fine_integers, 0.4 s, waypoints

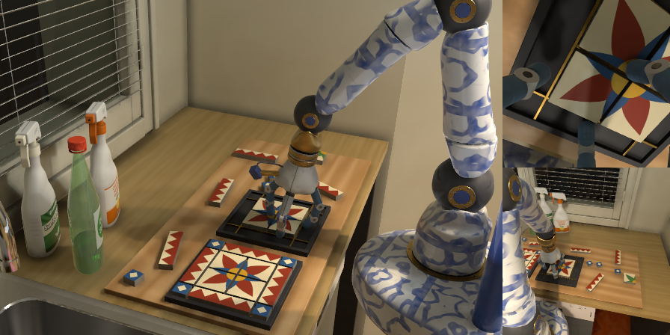R 372 114 42, 13 5 -99, 25 -97 -2, 74, tips 0 -43 146, 41 23 147, -38 22 147. Base. Camera -154 1077 725, 48 -75 -45, -83 -56 4
37249,11431,4175,-30745,-3848,-2150,7390,0,-4325,14602,4094,2346,14679,-3836,2237,14676,0,0,0

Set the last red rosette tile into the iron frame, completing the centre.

37259,11443,4447,-30742,-3848,-2136,7365,0,-4406,14699,4045,2329,14660,-3859,2182,14606,-4,7,0
